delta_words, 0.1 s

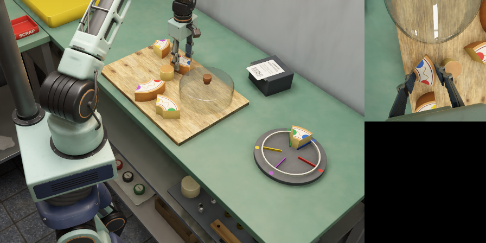R 15 997 1303, 1 100 0, -65 1 -76, 57. Base. Camera 1054, 1 71 70, 100 -1 0

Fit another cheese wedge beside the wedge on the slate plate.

R right 1 up 31 near 1 close 6 B500500500
